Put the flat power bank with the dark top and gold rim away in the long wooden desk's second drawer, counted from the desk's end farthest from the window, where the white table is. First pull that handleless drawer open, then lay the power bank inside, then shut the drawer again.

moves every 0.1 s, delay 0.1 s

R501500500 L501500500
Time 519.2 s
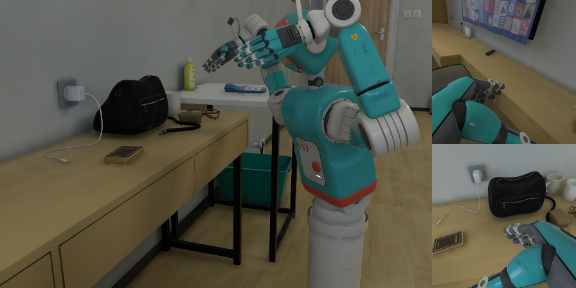C515 R501522558450560438438525574064t510492581i514569582m503570583r492570580l481569568e551533598 L520510443433546559565497576064t510508581i514431582m503430583r492430580l481431568e577540424

Rt505502501i500502499m500501500
Rt524517500i501506497m500506499r500503499
R501499501t538538491i502516491m500515497r499509497l498503498 L501499501
Rt532554478i503520486m500525489r498519490l496506496
Rt507557469i503518486m500523486r497520487l494511491
Rt491540476l494510490
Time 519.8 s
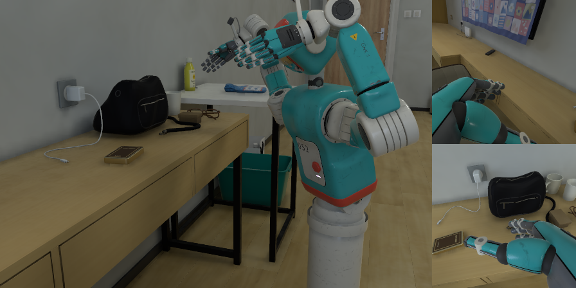C515 R501522558450560438438525574049t549527574i516584574m502586579r491581576l480571566e551533598 L520510444434546559565497576064t510508581i514431582m503430583r492430580l481431568e576540424

Rt487521487i501503496l497504496
Rt494507495i500498502m500501499l498501498
Rt496502500i499487508m500492506r500497502
Rt500499502i498472509m501476511r501485508l501494504
Rt501497503i498466502m501464506r502470508l503481506
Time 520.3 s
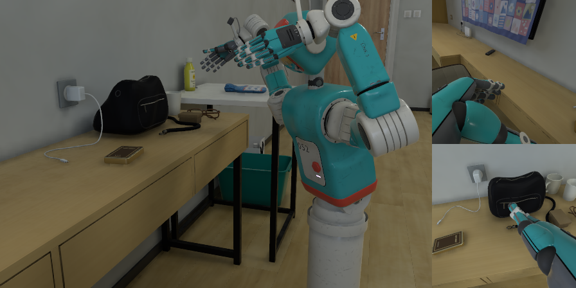C515 R501522558450560438438525574017t540567549i517589569m502598570r489593567l474578560e551533598 L520510444434546559565497576064t510508581i514431582m503430583r492430580l481431568e576540424

Ri499474495m500467498r502468502l504472501
Rt502498501m500481495r501476496l503476496
Rm500492497
Rr500495497
Rl501498498
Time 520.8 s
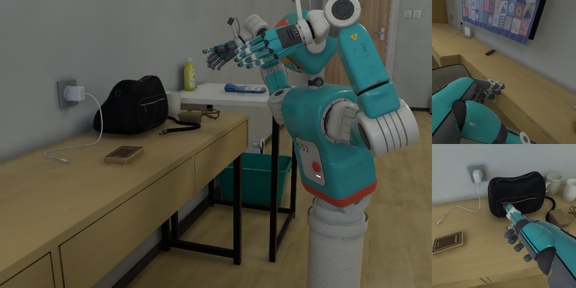C515 R501522558450560438438525574000t542564552i515553569m503556574r491554571l478547562e551533598 L520510444434546558565497576064t510508581i514431582m503430583r492430580l481431568e576540424

R498503498499498500500
R494509494496496498500
R488517487493492496500
R483524480490489495500
R480532472487486494500
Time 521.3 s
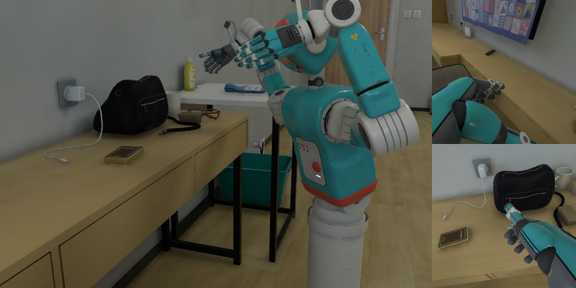C515 R498526555456558431434531569000t542564552i515553569m503555574r491552570l480545560e547536598 L520510444434546558565497576064t510508581i514431582m503430583r492430580l481431568e576540424

R481538464484483492500
R485541459482482490500
R490543457480482489500
R496544457479484489500
R501545457478486488500
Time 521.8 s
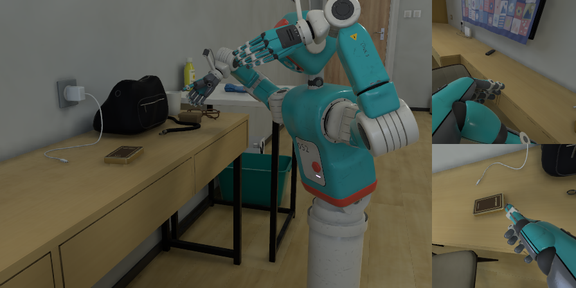C515 R490543537485541410425555538000t542564552i515553569m503555574r491552570l479545560e538544598 L520510444434546558565497576064t510508581i514431582m503430583r492430580l481431568e576540424

R506547459476488486500
R510549462474491485500
R513551469474496485500
R514552476475501484500
R514552485477506485500
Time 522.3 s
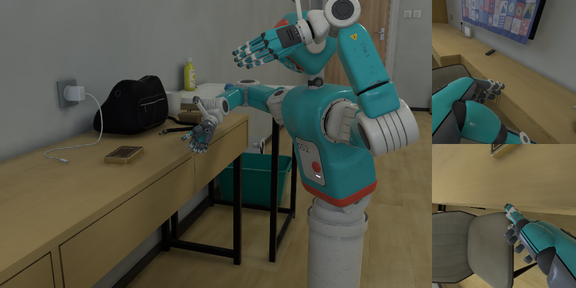C515 R494570513512493401441580487000t542564552i515553569m503555574r491552570l479545560e529550595 L520510444434546558565497576064t510508581i514431582m503430583r492430580l481431568e576540424

R511552493479512488500
R508554500481516491500
R503557506483521493500
R496554507484524497500
R487548505486526501500
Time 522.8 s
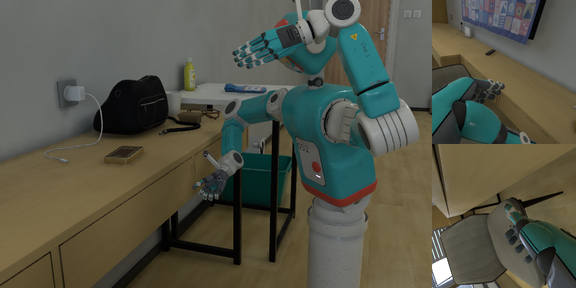C515 R498598510485456412453582467000t542564552i515553569m503555574r491552570l479545560e521568588 L520510444434546558565497576064t510508581i514431582m503430583r492430580l481431568e576540424

R478539502487527503500
R471530500487528505500
R466521498488529506500
R464512498488530505500
R467505499488529504500
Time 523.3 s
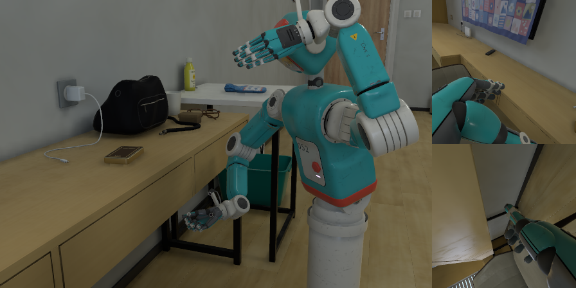C515 R485617511451435442434571475000t542564552i515553569m503555574r491552570l479545560e524591571 L520510443434546558565497576064t510508581i514431582m503430583r492430580l481431568e576540424

R472501500489526503500
R478498502491522502500
R484497502493517501500
R488497502494514500500
R489496503494513499500
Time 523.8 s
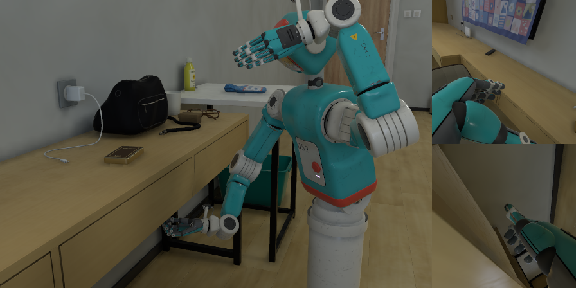C515 R471618512437425480424565494000t542564552i515553569m503555574r491552570l479545560e526599553 L520510443433546559565497576064t510508581i514431582m503430583r492430580l481431568e577540424

R490494503494513499500
R491492503494513499500
R493490503495511498500
R496487503497507499500
R498488502498503499500
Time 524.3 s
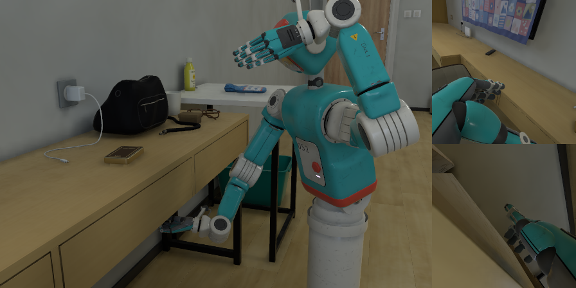C515 R466615513433425503426567505000t542564552i515553569m503555574r491552570l479545560e525599546 L520510443433546559565497576064t510508581i514431582m503430583r492430580l481431568e577540424

R499494501499501500500
R500498501
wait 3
R501499501
hold
R501499502
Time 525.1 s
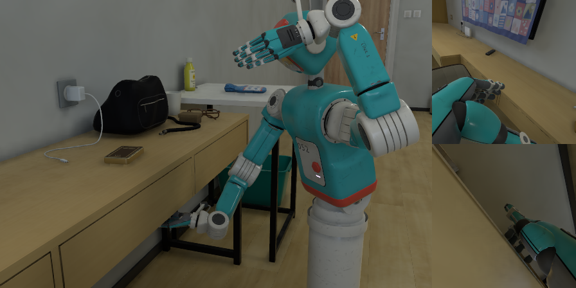C515 R465613514433426506426567506000t542564552i515553569m503555574r491552570l479545560e525599547 L520510443433546559565497576064t510508581i514431582m503430583r492430580l481431568e577540424

hold
R501499501
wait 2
R501497501
R501494501
R501493501
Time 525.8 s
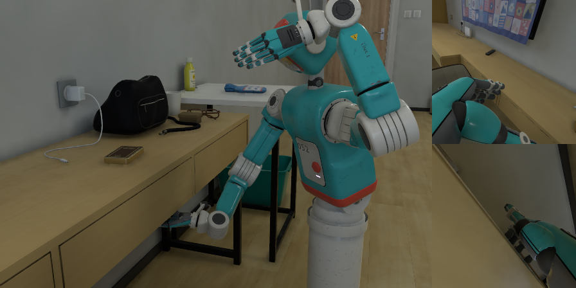C515 R465612514433426506426567506000t542564552i515553569m503555574r491552570l479545560e525599547 L520510443433546559565497576064t510508581i514431582m503430583r492430580l481431568e577540424

R501493501
R501493501
R501499501
hold
R500499501t501499501
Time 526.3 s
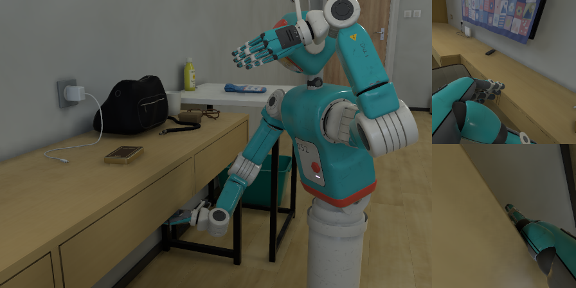C515 R466611514434425506425566506000t542564552i515553569m503555574r491552570l479545560e525599549 L520510443434546559565497576064t510508581i514431582m503430583r492430580l481431568e577540424

hold
Rt501499500
Rt501499500
hold
R505499499
R511500497
R518500494500500499500
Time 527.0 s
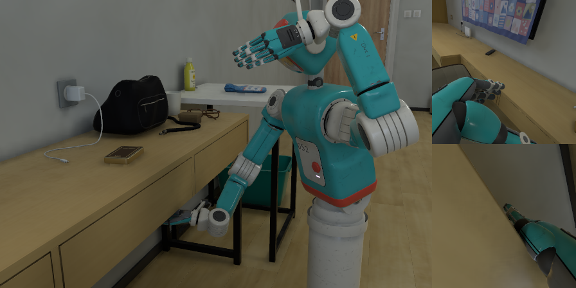C515 R466611514434426506426567506000t543563553i515553569m503555574r491552570l479545560e525599548 L520510443434546559565497576064t510508581i514431582m503430583r492430580l481431568e577540424

R525500491t499500500
R533500488500499499500
R539500486500498499500t499501500l499497498
R542500485l498496498
R544500484500498499500
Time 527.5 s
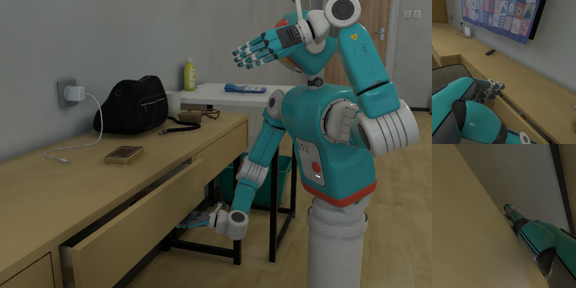C515 R480611509432426505427568506000t542563553i515553569m503555574r491552570l480548561e531602549 L520510443434546559565497576064t510508581i514431582m503430583r492430580l481431568e577540424

R545500484l498496498e517506491
R544500484500498499500l499496498e516505489
R541500485l499496498
R538500487499498500500l499497498
R532500489499498500500
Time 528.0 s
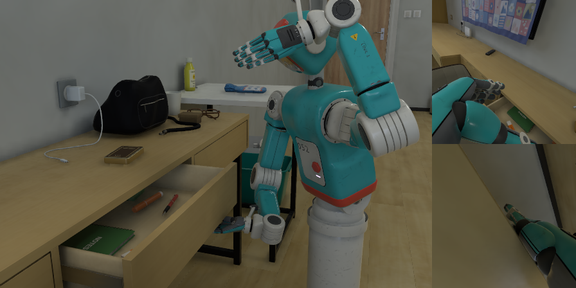C515 R502611501431428504428569505000t542563553i515553569m503555574r491552570l479545560e541605544 L520510443433546559565497576064t510508581i514431582m503430583r492430580l481431568e577540424

R526500491
R519500494500499499500
R513500496
R507500498
hold
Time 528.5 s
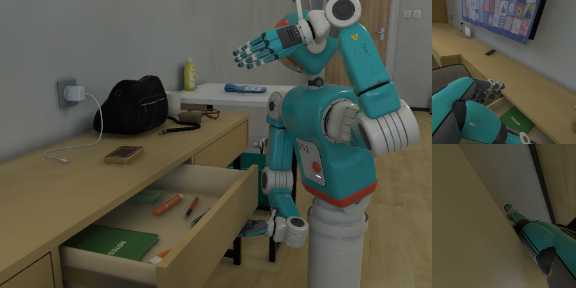C515 R514611496431428503428569503000t542563553i515553569m503555574r491552570l478544559e548606541 L520510443433546559565497576064t510508581i514431582m503430583r492430580l481431568e576540424

Rl500499500
hold
Rl499500500
R499503501499499497500l499500500
R497507501498499494500
R496509500496498492500
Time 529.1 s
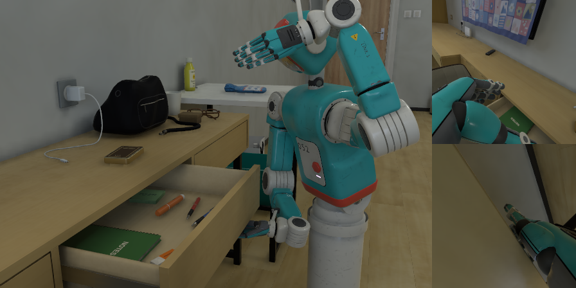C515 R514612496429430503430571502000t542563553i515553569m503555574r491552570l478544560e548606541 L520510443433546559565497576064t510508581i514431582m503430583r492430580l481431568e576540424

R495509499494497491500l501501500
R495509498492495491500
R496509497490494490500
R497511495487492488500e495500504
R498513493483490486500
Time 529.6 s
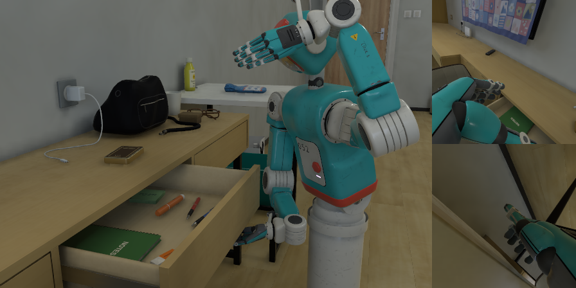C515 R512618494417444505444582486000t542563553i515553569m503555574r491552570l479545560e548606542 L520510443433546559565497576064t510508581i514431582m503430583r492430580l481431568e576540424

R499513490480488485500
R501513488478486484500
R504512488478484484500
R507510488480482484500e490498515
R511509490484479485500
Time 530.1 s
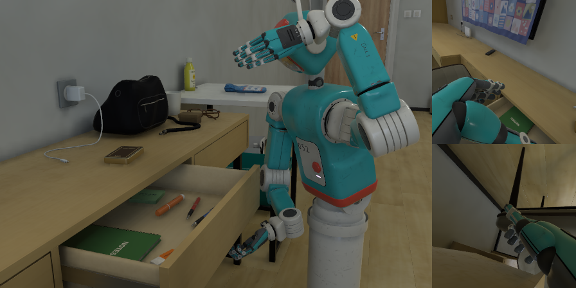C515 R511625489405468500473581449000t542563553i515553569m503555574r491552570l479545560e546606547 L520510443433546559565497576064t510508581i514431582m503430583r492430580l481431568e576540424

R515508494489475487500
R517507501497472493500
R517507508504471500500
R516507515510472506500e481487527
R514506520513474510500e481485525
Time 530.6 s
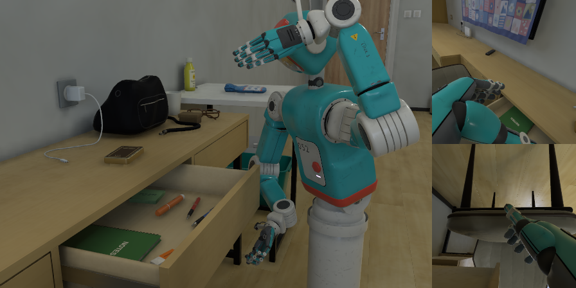C515 R520630487413483454518577439000t542563553i515553569m503555574r491552570l479545560e540603560 L520510443433546559565497576064t510508581i514431582m503430583r492430580l481431568e576540424

R511505523514476513500e483484524
R509505525515477515500
R507504527515478516500
R506503529515478517500
R506502530515478517500
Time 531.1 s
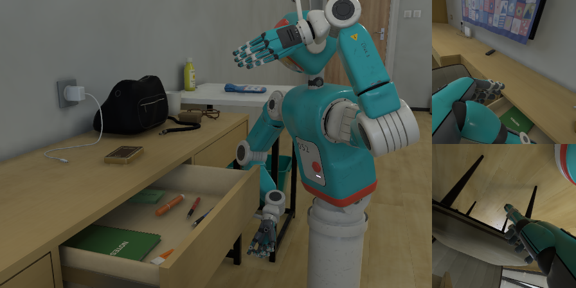C515 R526633497442482420517593467000t542563553i515553569m503555574r491552570l479545560e531594573 L520510443433546559565497576064t510508581i514431582m503430583r492430580l481431568e577540424

R505501531514478517500
R503499532514478517500
R502497533514478516500
R501494534514477515500
R499490535514476514500
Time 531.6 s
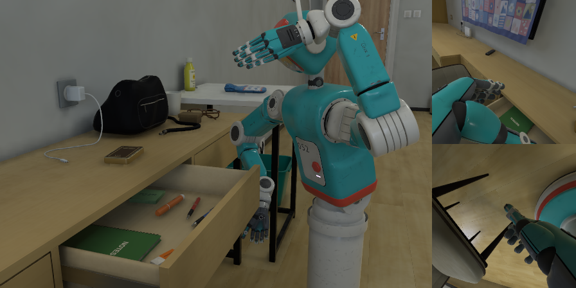C515 R529633515488497401490600499000t542563553i515553569m503555574r491552570l479545560e527581585 L520510444434546559565497576064t510508581i514431582m503430583r492430580l481431568e576540424

R496483536514475512500
R494476535513474509500
R493472528511476505500
R494470521509479502500
R494468517508481501500
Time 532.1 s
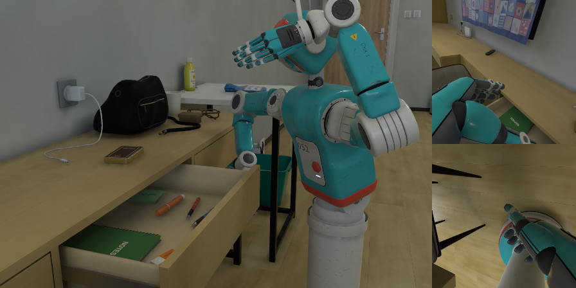C515 R527623533531522407470595512000t542563553i515553569m503555574r491552570l479545560e528558594 L520510444433546558565497576064t510508581i514431582m503430583r492430580l481431568e576540424

R494462515506480500500e519473508
R495454512505478498500
R494447506502476498500
R492443500499476500500
R486443491491480503500
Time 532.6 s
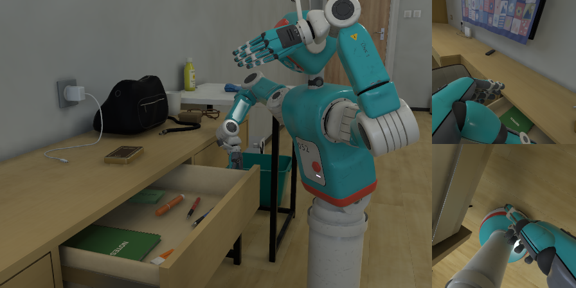C515 R524600539564530429466594509000t542563553i515553569m503555574r491552570l479545560e537544598 L520510444433546558565497576064t510508581i514431582m503430583r492430580l481431568e577540424

R481445483484483506500
R475449478478486509500
R471453476475489513500
R466459477476491517500
R460465478478493521500
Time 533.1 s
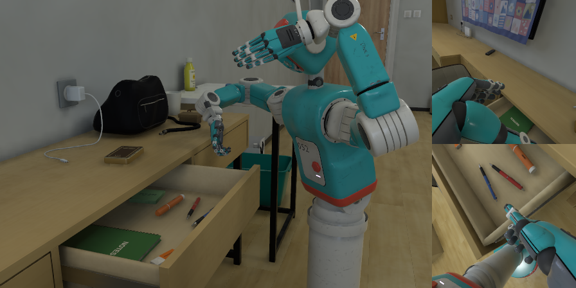C515 R512573530577523441452582469000t542563553i515553569m503555574r491552570l479545560e532547597 L520510444434546558565497576064t510508581i514431582m503430583r492430580l481431568e576540424

R454474478484495525500
R450483479491498527500
R452492482497502525500
R458498485501505521500
R469501489504505515500
